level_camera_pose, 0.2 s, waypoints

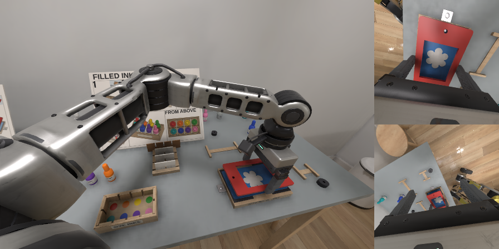R 428 131 195, 0 100 0, -2 0 -100, 110. L 204 340 240, 1 100 0, -19 1 98, 99. Base. Head 29 35. Camera 397, 0 58 82, 100 0 0
R607533299500600500498500400110 L551585310501600500481501598099 B500500500 E500500

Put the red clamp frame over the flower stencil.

L550586310501600500480501598089
